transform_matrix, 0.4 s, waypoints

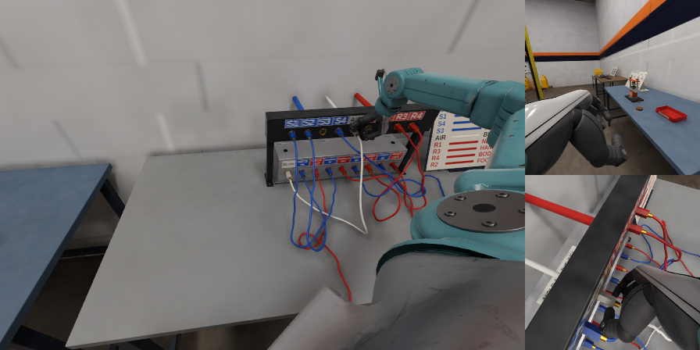R 380 -716 1051, 67 24 -70, -46 -60 -65, 11, tips 16 29 106, 17 66 108, 7 44 64. L 394 475 1063, 67 -21 -71, -52 -81 -25, 17, tips 17 -25 106, 17 -70 107, 6 -44 74. Base. Head -42 42. Camera 106 -56 1450, 55 -50 -67, -67 -74 0
right matrix: 0.583 -0.459 0.670 0.380 -0.758 -0.605 0.245 -0.716 0.293 -0.651 -0.701 1.051; gripper: 0.011; thumb: 0.016 0.029 0.106; index: 0.017 0.066 0.108; middle: 0.007 0.044 0.064
left matrix: 0.521 -0.524 0.674 0.394 -0.542 -0.813 -0.213 0.475 0.660 -0.254 -0.707 1.063; gripper: 0.017; thumb: 0.017 -0.025 0.106; index: 0.017 -0.070 0.107; middle: 0.006 -0.044 0.074
base: 0.000 0.000 0.000
head: -0.731 0.734

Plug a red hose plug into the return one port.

right matrix: 0.583 -0.460 0.670 0.309 -0.758 -0.604 0.245 -0.667 0.292 -0.650 -0.701 1.098; gripper: 0.017; thumb: 0.017 0.025 0.106; index: 0.017 0.070 0.108; middle: 0.007 0.044 0.074
left index: 0.017 -0.070 0.108; middle: 0.006 -0.043 0.074
head: -0.728 0.734
